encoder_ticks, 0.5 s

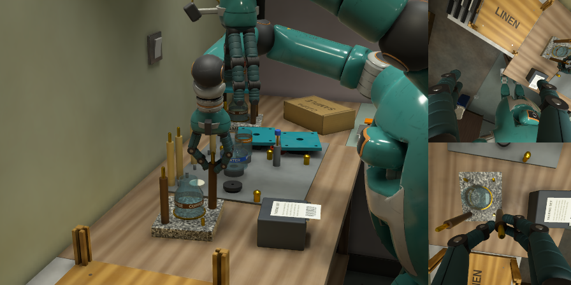R joints 111 57 -85 97 -77 93 78, 481 -168 184, -4 -15 -99, -96 28 0, 10, tips 0 -14 145, 12 12 146, -12 13 147. L joints 138 56 -85 62 -60 115 -48, 492 187 468, 0 0 -100, 0 -100 0, 126, tips 0 75 145, 12 -74 147, -12 -74 147. Torso joints 461. Base. Camera 671 1088 703, -14 -93 -34, -99 16 -1
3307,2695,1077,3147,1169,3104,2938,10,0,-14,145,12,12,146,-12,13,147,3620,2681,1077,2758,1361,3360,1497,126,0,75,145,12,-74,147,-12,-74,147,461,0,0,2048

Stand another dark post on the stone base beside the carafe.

3299,2670,1074,3120,1158,3094,2934,0,0,0,139,12,2,142,-12,1,142,3619,2681,1077,2758,1361,3359,1497,126,0,75,145,12,-74,147,-12,-74,147,461,0,0,2048
